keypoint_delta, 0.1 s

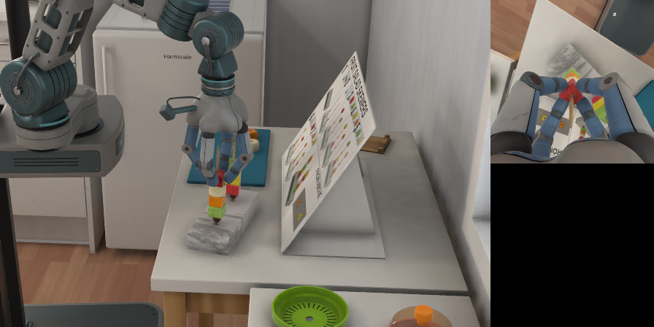R -38 667 1348, 0 100 0, 32 0 95, 27, tips 0 -24 157, 22 0 158, 0 23 158, -21 0 158. Base. Camera 810, 1 43 90, 100 -2 0

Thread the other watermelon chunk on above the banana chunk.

R500501500497499490503499509t500494500i507500500m500507500r492500500 B500500500
